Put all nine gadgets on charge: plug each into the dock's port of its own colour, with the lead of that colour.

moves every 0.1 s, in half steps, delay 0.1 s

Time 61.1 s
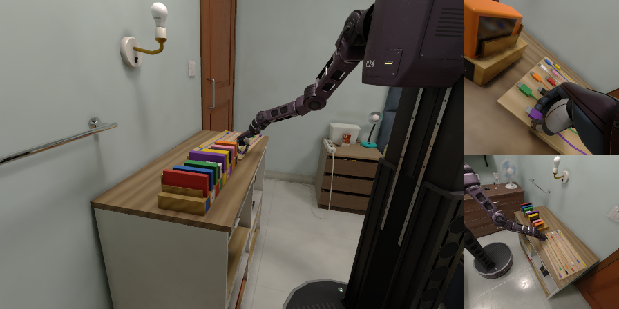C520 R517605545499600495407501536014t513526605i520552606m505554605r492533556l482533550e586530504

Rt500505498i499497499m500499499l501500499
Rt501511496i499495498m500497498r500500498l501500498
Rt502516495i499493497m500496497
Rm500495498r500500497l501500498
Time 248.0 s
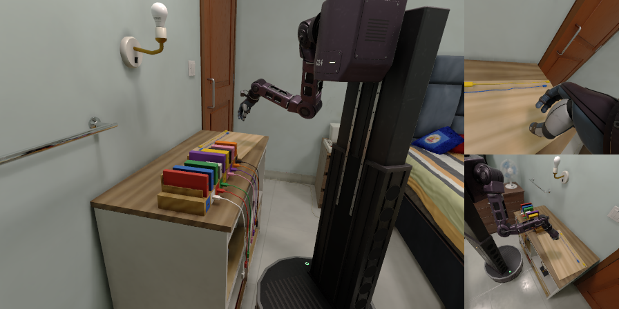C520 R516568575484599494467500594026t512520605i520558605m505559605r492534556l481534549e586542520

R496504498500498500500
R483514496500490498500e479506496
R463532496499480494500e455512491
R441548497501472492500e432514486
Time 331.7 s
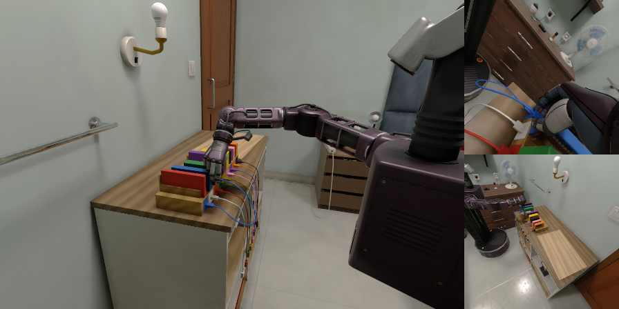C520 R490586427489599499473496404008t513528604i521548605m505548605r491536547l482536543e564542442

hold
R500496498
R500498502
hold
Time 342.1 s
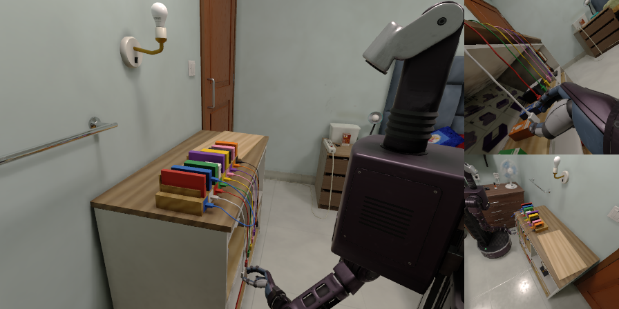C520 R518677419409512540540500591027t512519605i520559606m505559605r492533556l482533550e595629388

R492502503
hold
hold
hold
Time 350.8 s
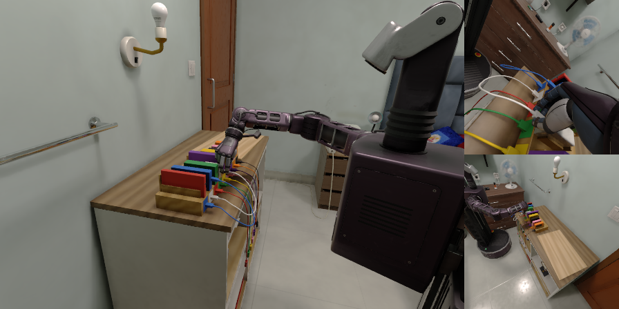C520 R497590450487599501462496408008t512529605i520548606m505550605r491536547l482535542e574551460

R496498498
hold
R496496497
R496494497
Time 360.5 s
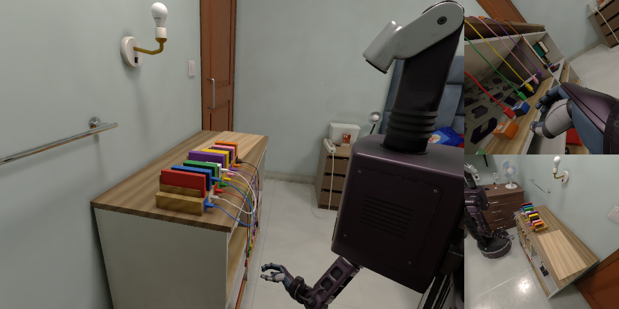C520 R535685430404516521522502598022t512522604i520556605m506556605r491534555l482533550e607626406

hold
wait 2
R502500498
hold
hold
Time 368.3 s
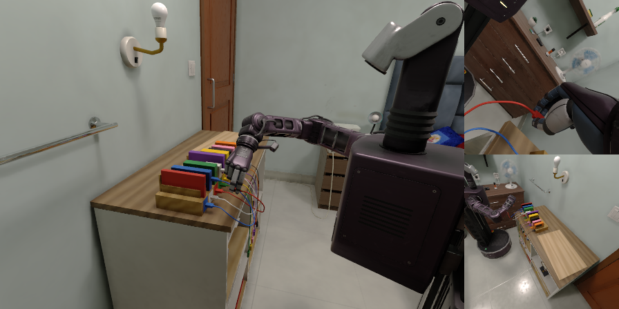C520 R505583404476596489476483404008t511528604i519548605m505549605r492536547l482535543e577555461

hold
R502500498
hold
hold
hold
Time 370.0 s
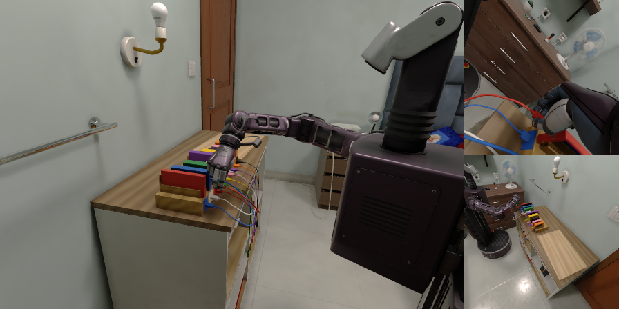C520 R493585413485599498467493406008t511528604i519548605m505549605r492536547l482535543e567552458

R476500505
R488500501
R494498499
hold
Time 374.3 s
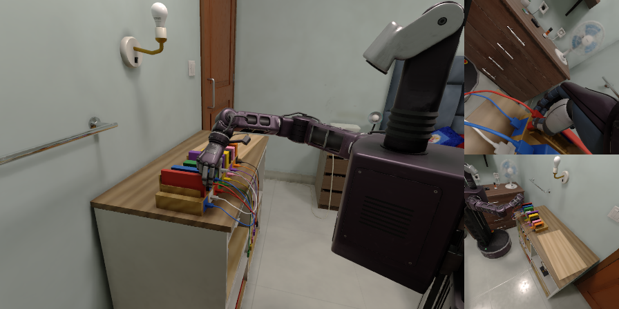C520 R486585417486599499466495406008t512529604i520548605m506550605r492536547l482535543e561552455

R502490500t500498500i500502500m500502500
R502480498t500496500i500504500m500504500
R505462495503500508500t501494499i500507499m500506499r500499501l500500501
R507448495504500516500t501496500m500505500r500498505l500499504e517472508
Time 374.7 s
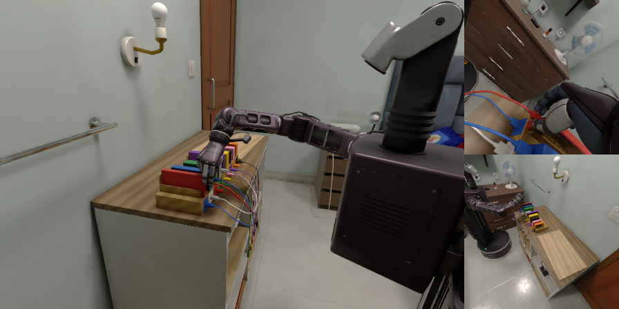C520 R486582417485599500466495406014t512526604i520551606m506553605r492536547l482535543e562550455

R509440495506500519500m499502500r500499504e527468511
R511442495507498521500i500501500r500498504
R519464490502492518500r500499504l501498503
R529488486497484512500r500499504l501499503
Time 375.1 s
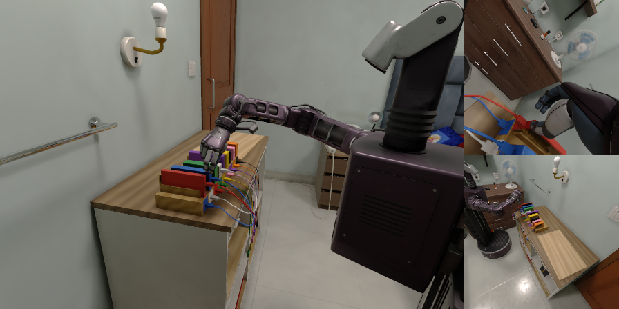C520 R488571417472596503467494406022t512522604i520557605m505557605r492535551l482534546e566545457

R550500480496468515500r500501503l501499503
R571502469492454521500r500500502
R588502463491444529500
R596502460494440535500
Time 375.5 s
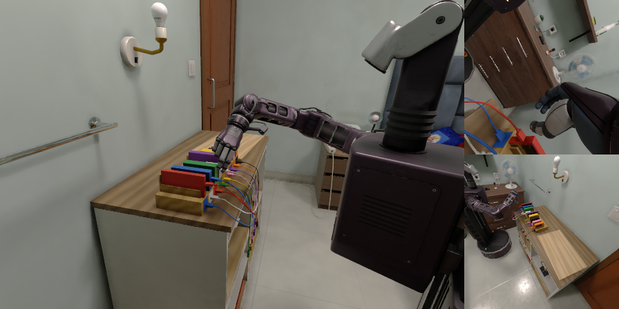C520 R498570412460592493490488401021t512522604i520556605m505556605r492534555l482532550e574550460

R600502460495442539500
R598504460495444543500
R594512462498446549500
R583522470498452551500
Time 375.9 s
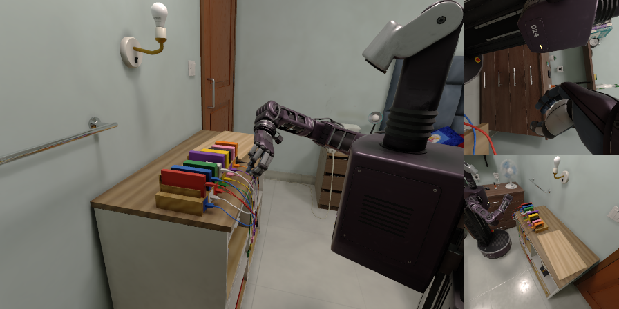C520 R518570404443576469535488407021t512522604i520556605m505556605r492533555l483532550e589559463

R568540482498456553500
R554558493499460557500
R535576508501468558500
R522592517503476560500
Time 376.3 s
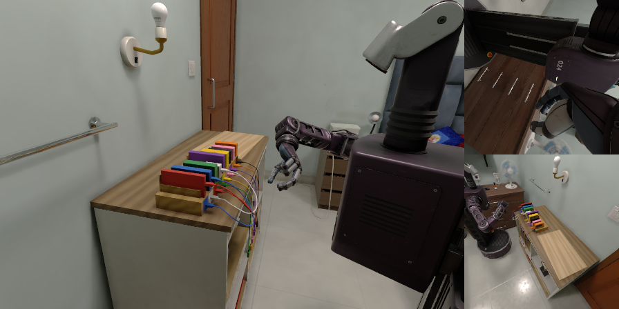C520 R533577399431550448564509424021t512522604i520556605m505556605r492533555l483532550e606569461

R515602524505482560500
R511606527507488562500
R509604525511498559500
R509604525515506557500
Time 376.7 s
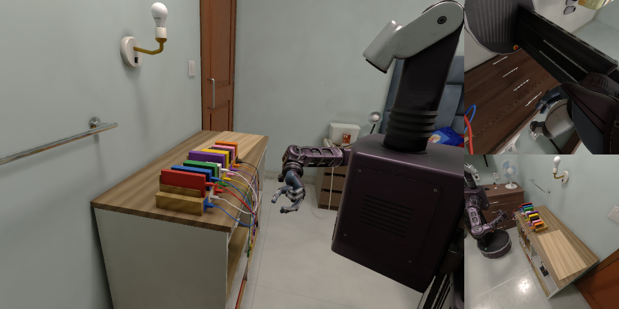C520 R537597404423518438563540433021t512522604i520556605m505556605r492533555l483532550e620577455

R511606525523514554500
R511604527528522549500e545508474
R512600529536530544500
R510596533543536541500
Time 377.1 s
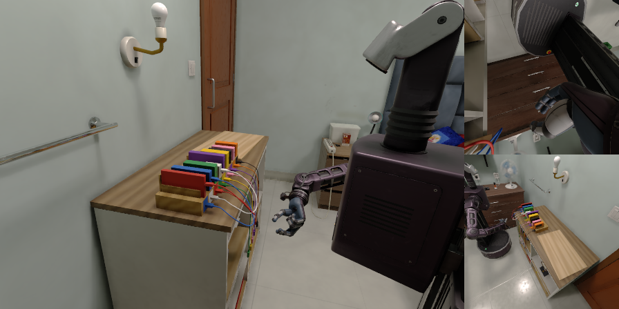C520 R539619410415494447535569437021t512522604i520556605m505556605r492533555l483532550e631581448

R510588535552538532500
R509584537559542525500
R507574537563542521500
R504566536564540514500
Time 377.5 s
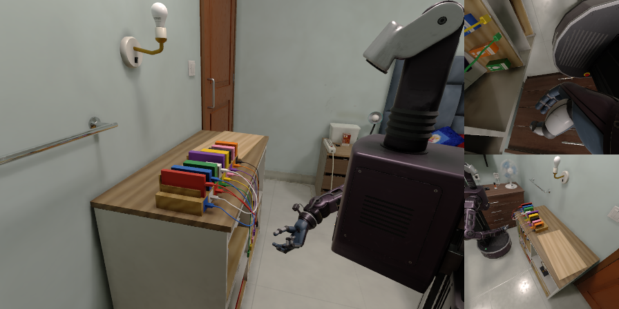C520 R541639418406487468499593463021t512522604i520556605m505556605r492533555l483532550e639586441

R504560532565538508500
R502556532569536504500
R502550530571532501500e484546472
R502550530570530498500e485558456
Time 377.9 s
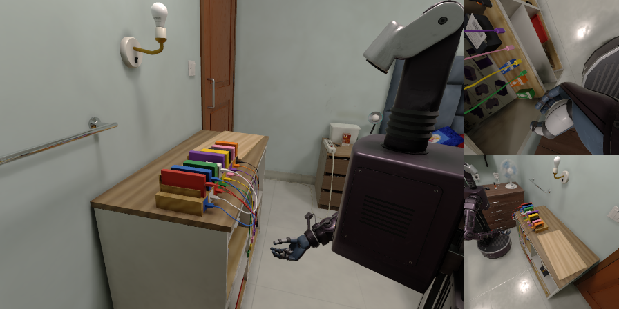C520 R542653427401490489488598513021t512522604i520556605m505556605r492533555l483532550e640594434

R499548528571528491500e480562448
R497546525571526487500
R495544523571522483500
R492544521572520481500
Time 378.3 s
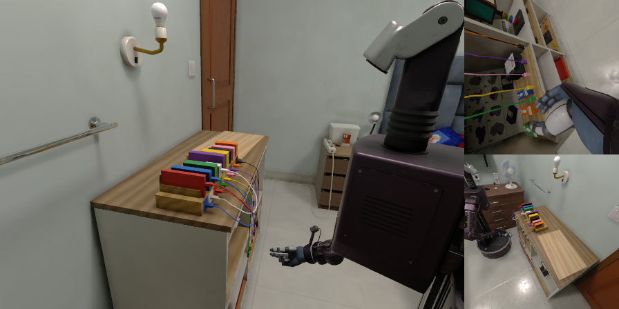C520 R543664433400496505501578563021t512522604i520556605m505556605r492533555l483532550e636606423

R487544522570518477500
R483550522567516474500
R476556521561514472500
R472560518549512476500
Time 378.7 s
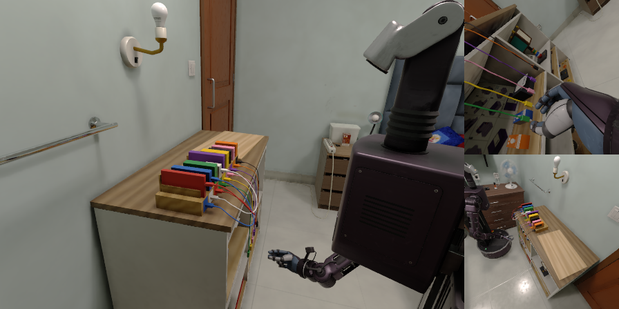C520 R542674439402507519520534592021t512522604i520556605m505556605r492533555l483532550e625619412

R473546511528506484500
R481530506511502493500
R490516503
hold
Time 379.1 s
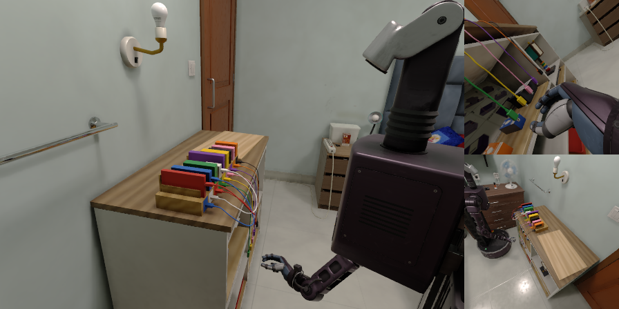C520 R537685442404512526527507596021t512522604i520556605m505556605r492533555l483532550e608625406

hold
hold
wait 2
R500500502
hold
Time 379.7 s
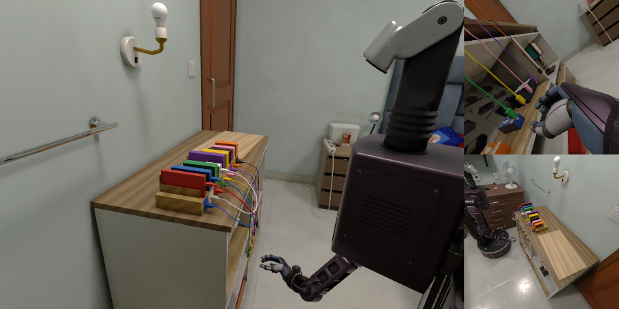C520 R536685442404513527528507596021t512522604i520556605m505556605r492533555l483532550e607625406

hold
hold
R480484504504502500500t500497500i500503500m500503500
R465470510508504499500
R457464511510506497500
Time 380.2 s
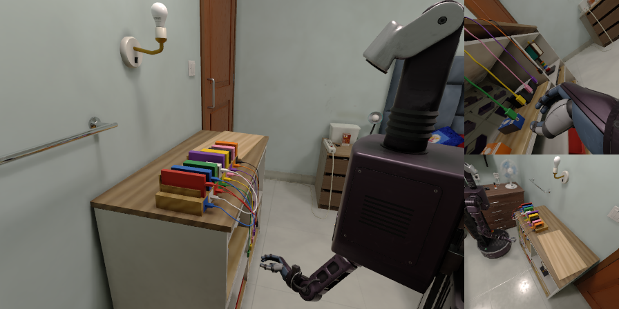C520 R535684443405513527528506596022t512522604i520557605m505557605r492533555l483532550e607625406

R457464511510504497500
R463478511506502499500
R469496508
R476502505
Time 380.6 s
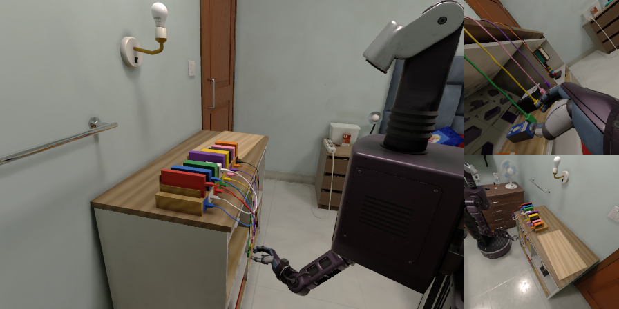C520 R527677445406512531531500595027t512520604i520559605m505559605r492533555l483532550e604626407

R484502504
R492502503
hold
hold
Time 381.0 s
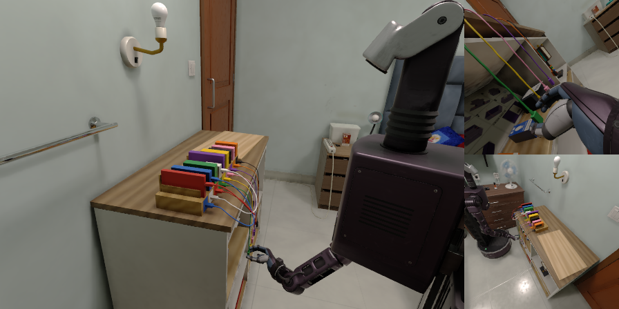C520 R523678447406512531531500595027t512519604i520559605m505559605r492533555l483532550e600626407

hold
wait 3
R498500498t500506500i500495500m500495500
R496498498
R496498498i500495500m500495500
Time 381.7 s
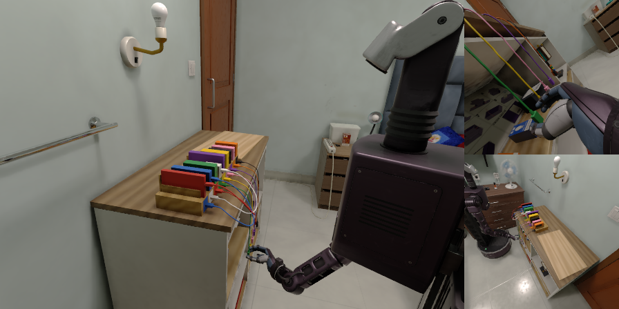C520 R523678446406512531531500595026t512520604i520558605m505558605r492533555l483532550e600626407

Rt500504500i500494500m500495500
Rt500504500i500495500m500495500
Rt500504500i500494500m500495500
Rt500504500i500494500m500495500
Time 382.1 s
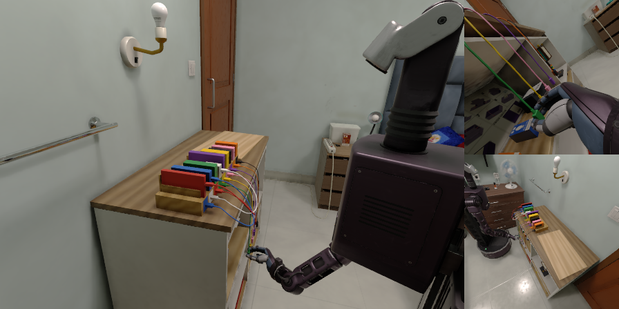C520 R522678446406512531531500595012t512527604i520551606m505552605r492533555l483532550e599626407

Rt500502499i500498499m500499499
Rt501508497i499497498m500497498r500500499l500501499
Rt502514495i499496497m500495497r500500497l500500498
Rt502515495i499494498
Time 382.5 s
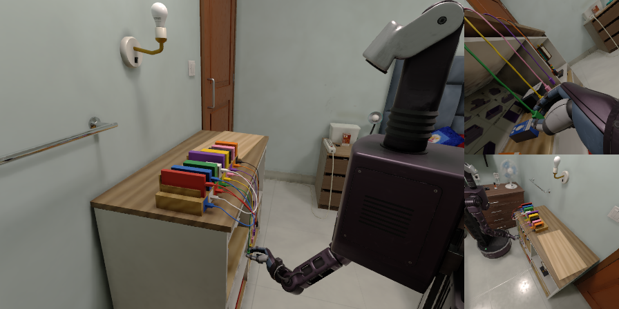C520 R522678446406512531531500595010t512527605i520549605m505550605r492533555l482532550e599626407

Rt501513496m499494497l501500498
R502500498t502514495i498492498m499493497r500500498l501500498
R508494497t502516494i498491497m499492496r500500498
R517486494495502505500t502517494r500500498l500500498
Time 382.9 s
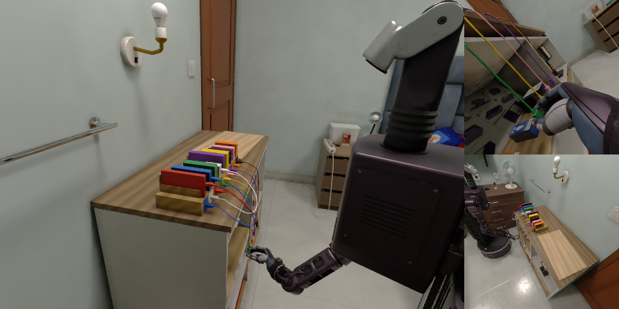C520 R523678446406512531531500595008t513528604i520549605m505550605r492533552l483533547e600626407

R533478490478504517500m500492496r500500498l500500498
R547472486459504531500r499500498
R544468485447506541500
R532468484439506542500r500501498l500501499
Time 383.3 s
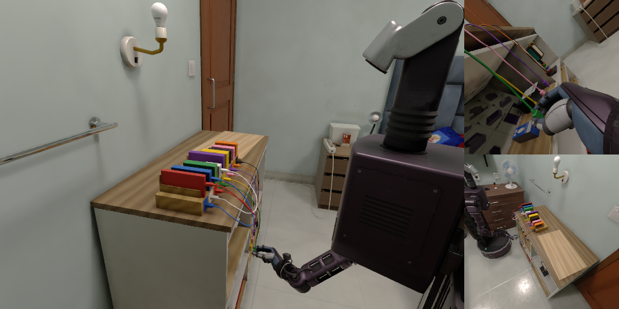C520 R529673444405506532532520593008t513529604i520549605m505549605r492533550l483533545e611624407

R526470483434504540500
R522470483434502540500
R518470484432498536500
R516470484432496534500m499492497r499501499l500501499e553458540
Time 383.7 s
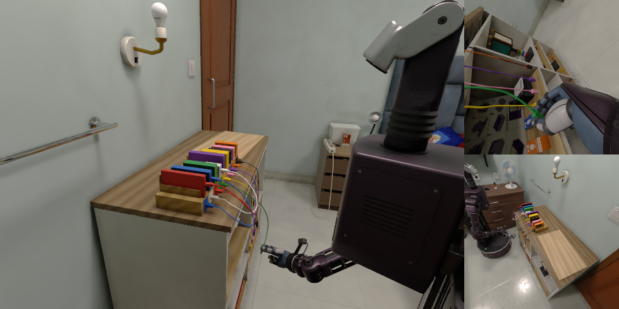C520 R536666441407493536521569570008t513529604i520549605m506549605r492534548l482534544e626619409

R514466484429492533500e550450548
R512464482429490529500
R510460481428488525500
R508458481428484523500
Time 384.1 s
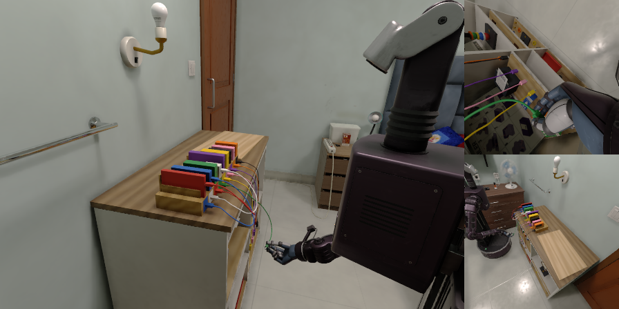C520 R539659438407490536499597524008t513529604i520549605m505550605r491535547l482535543e636609419

R506454479428480523500
R505452477428478521500
R505450477429474517500
R505448477429472515500
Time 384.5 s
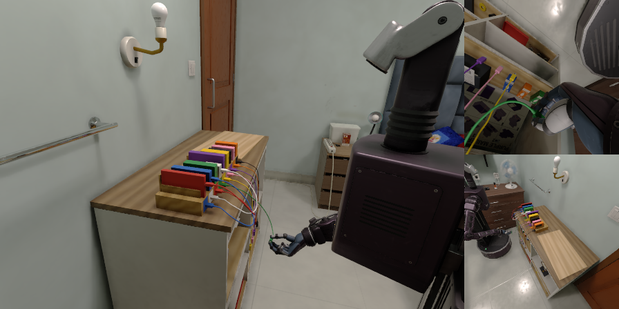C520 R541649432404492528483594469008t513529604i520549605m505549605r491535547l482535543e643596430

R505444477431468512500
R505440477432466508500
R503434477434462502500
R499428478435460498500
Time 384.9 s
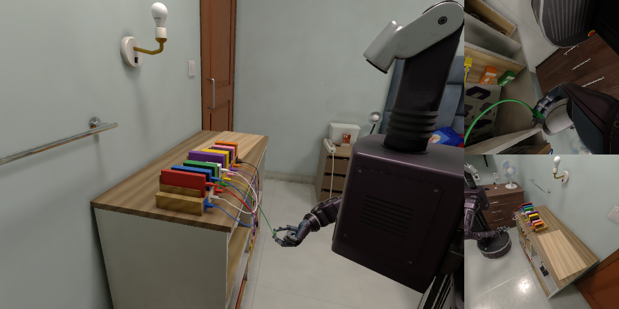C520 R543637426401494510489563423008t513529604i520549605m505549605r491535547l482535543e642584439

R496422480440462491500
R492418483444462487500
R488416483451466480500
R486416486459470475500
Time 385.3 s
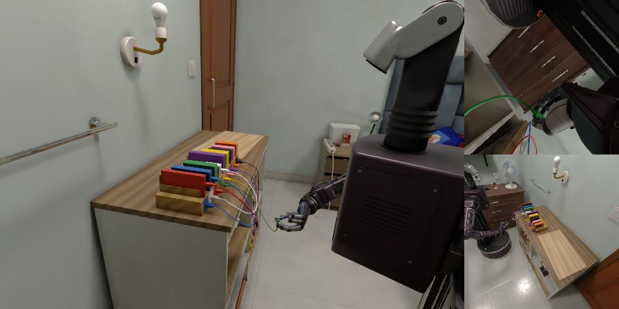C520 R542618421402500480520516403008t513529604i520549605m505549605r491535547l482535543e636576448

R484414486464476470500
R482414486468482466500
R482414486469488463500
R480416488473492461500
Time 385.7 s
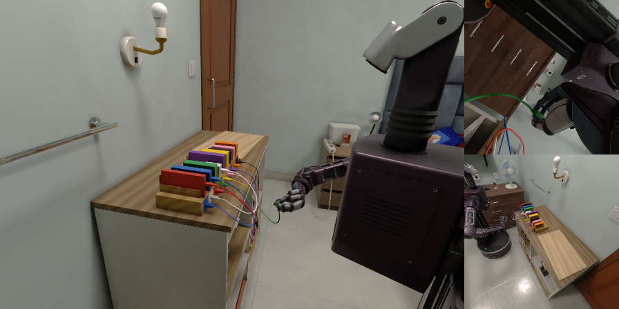C520 R540602417408513464535488407008t513529604i520549605m505549605r491535547l482535543e633574451

R473424493475496459500
R466434500477502457500
R455448508479508456500
R443462515481512456500
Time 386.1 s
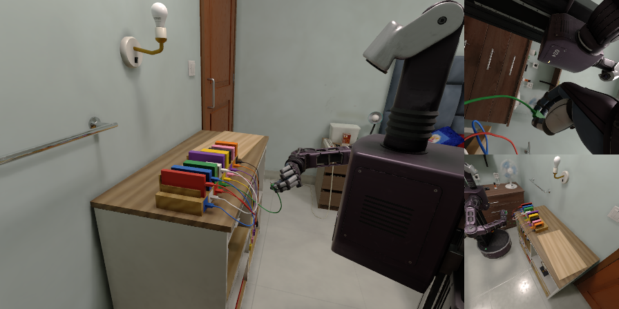C520 R534586416416533457529461413008t513529604i520549605m505549605r491535547l482535543e628571454

R434476524481516458500
R427486531483518458500
R427492531485522461500
R433494528488522467500
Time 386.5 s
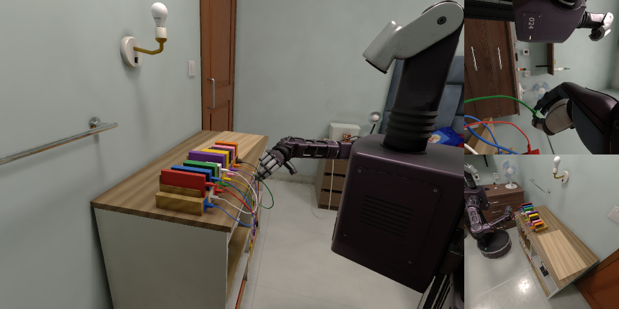C520 R521581421425553460505444417008t513529604i520549605m505549605r491535547l482535543e616572458

R452496520493518477500
R471498512496512486500
R487498506
R496500500
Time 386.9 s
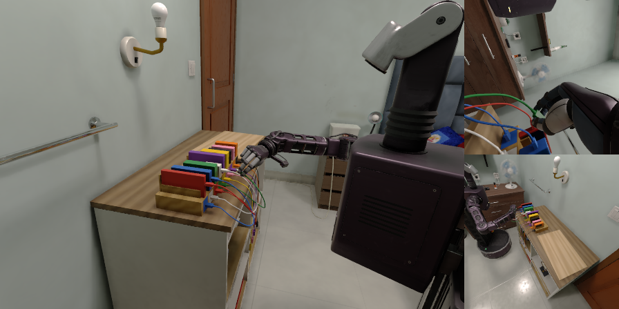C520 R510580426431564465484440422008t513529604i520549605m505549605r491535547l482535543e608570460

hold
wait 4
R500500496
hold
hold
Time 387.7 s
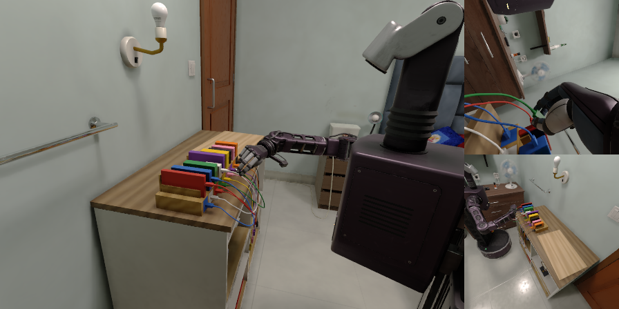C520 R510581426431564465483440422008t513529604i520549605m505549605r491535547l482535543e607570460

hold
R492500503509498489500t501516494i498490496r500501499l500501500
R487502510515496478500
R484504514519496472500
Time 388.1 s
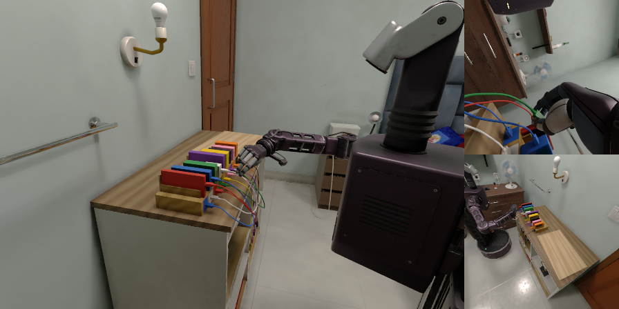C520 R509581428437571468480445419008t512529604i520549605m505549605r491536547l482535543e604567461

R486506514521496471500
R485504512521496473500
R485504512521496473500
R483504512519496474500
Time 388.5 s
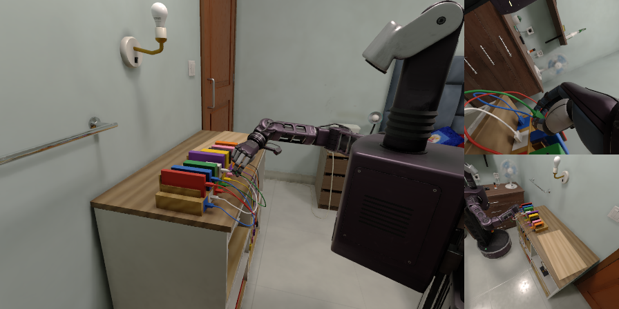C520 R506583431454586478473463411008t512529604i520549605m505549605r491536547l482535543e595561463

R483506512519496474500
R485506512521496473500
R485504512521496473500
R483504512519496476500
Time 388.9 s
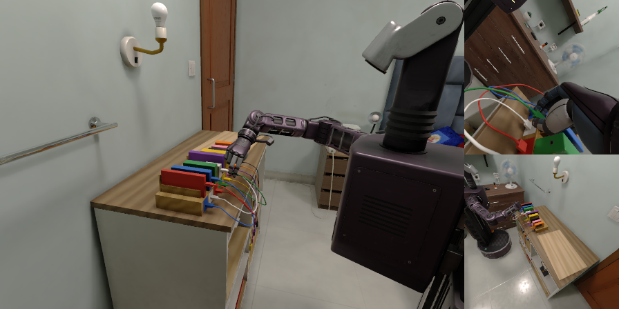C520 R504585435471595489471480407008t512529604i520549605m505549605r491536547l482535543e587556463

R481506510517496478500
R473506509512498484500
R469504508507498493500
R476502505
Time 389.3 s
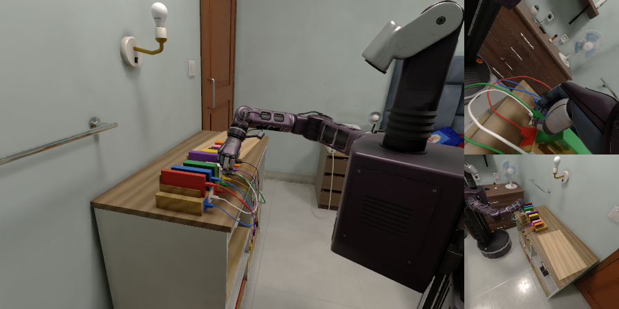C520 R499586438485599498471494405008t512529604i520549605m505549605r491536547l482535543e576551461

R486500502
Re496460497
R498498498
hold
hold
